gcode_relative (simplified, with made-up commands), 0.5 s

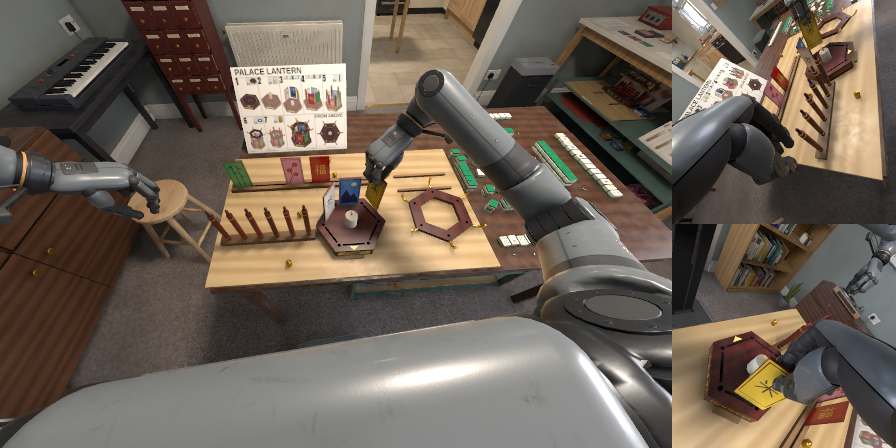R 524 -186 198, 3 7 -100, -39 92 5, 0, tips 17 38 123, 24 54 125, 6 53 124, -14 43 56. L 451 349 264, 1 0 -100, -57 82 -1, 11, tips 16 -33 124, 25 -61 125, 6 -60 124, -13 -40 66. Base. Head -8 58. Camera 119 -10 646, 53 -8 -84, -14 -99 0

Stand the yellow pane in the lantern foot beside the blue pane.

T1 G91 G1 X-4.5 Y0.9 Z-13.7 A-0.4 B-0.3 C3.3 S0.0
T2 G91 G1 X0.0 Y0.0 Z0.0 A0.0 B0.0 C0.0 S11.1
